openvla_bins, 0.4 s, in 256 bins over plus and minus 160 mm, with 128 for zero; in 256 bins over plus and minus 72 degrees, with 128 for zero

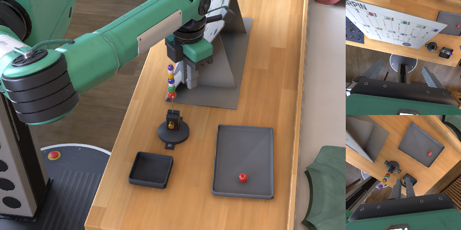R 36 -77 1268, 4 71 70, 56 56 -60, 13. L -6 -389 1380, 3 72 70, -16 69 -70, 110. Camera 1901, -3 -72 -70

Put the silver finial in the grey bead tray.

162 190 133 128 142 141 1 128 128 128 128 128 128 255
